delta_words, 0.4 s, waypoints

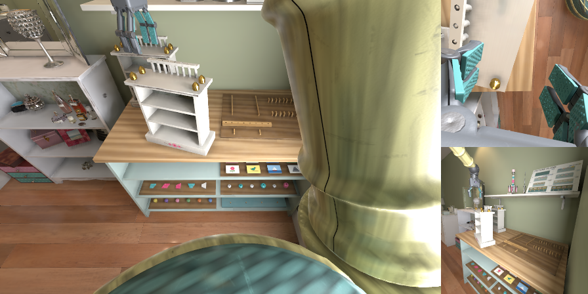R -237 173 593, -1 100 1, -31 0 -95, 80. Base. Camera 614, 0 73 69, 100 0 0

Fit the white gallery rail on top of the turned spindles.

R left 1 up 1 near 3 tipright 1 B500500500
